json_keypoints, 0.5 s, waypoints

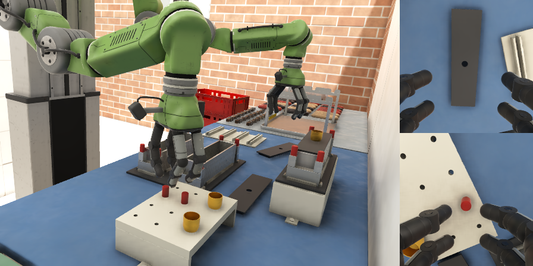R 511 -213 99, 0 0 -100, -91 40 0, 29, tips 18 -22 147, 18 22 147, -18 22 146, -18 -22 146. L 562 376 141, 0 0 -100, -96 28 0, 71, tips 19 44 146, 18 -44 147, -18 -43 147, -18 44 146. Base. Camera 793 -649 325, -46 85 -27, 87 49 8
{"right": {"points": [511.1, -212.3, 219.2, 533.2, -222.3, 99.2, 488.8, -202.7, 99.2], "thumb": [18.5, -22.2, 146.6], "index": [18.4, 22.3, 146.7], "middle": [-18.4, 22.2, 146.4], "ring": [-18.4, -22.0, 146.3]}, "left": {"points": [561.3, 376.0, 261.5, 518.1, 389.1, 141.3, 605.6, 363.1, 141.7], "thumb": [18.5, 43.7, 146.5], "index": [18.4, -43.6, 146.6], "middle": [-18.4, -43.5, 146.7], "ring": [-18.4, 43.6, 146.4]}, "base": [0.0, 0.0, 0.000]}

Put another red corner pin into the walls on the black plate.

{"right": {"points": [511.5, -211.4, 195.3, 526.3, -218.0, 75.4, 498.1, -205.2, 75.2], "thumb": [18.5, -14.3, 146.1], "index": [18.4, 12.7, 145.8], "middle": [-18.4, 14.3, 145.5], "ring": [-18.4, -14.1, 145.4]}, "left": {"points": [561.6, 375.8, 261.4, 518.1, 388.9, 141.2, 606.1, 362.8, 141.6], "thumb": [18.5, 44.3, 146.4], "ring": [-18.4, 43.7, 146.4]}, "base": [0.1, 0.0, 0.000]}
